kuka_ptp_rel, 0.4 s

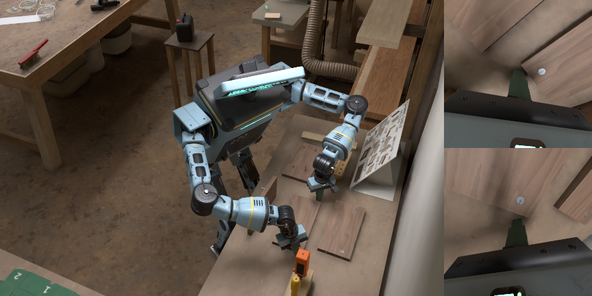R joints 109 31 -98 83 78 -62 75, 616 -148 805, 24 14 -96, 31 93 21, 0. L joints 115 33 -108 108 82 -72 -124, 459 129 802, 0 0 -100, -34 -94 0, 0. Torso joints 395. Base. Camera 1300 -910 2312, -62 40 -68, 58 81 -5

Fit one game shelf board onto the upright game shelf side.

R: PTP_REL {A1 -0.57, A2 -0.62, A3 -0.28, A4 -0.05, A5 -0.74, A6 0.46, A7 0.87}
R: GRIP(0.1)
L: PTP_REL {A1 -0.74, A2 -1.02, A3 -0.03, A4 -1.25, A5 -0.40, A6 0.34, A7 -0.03}
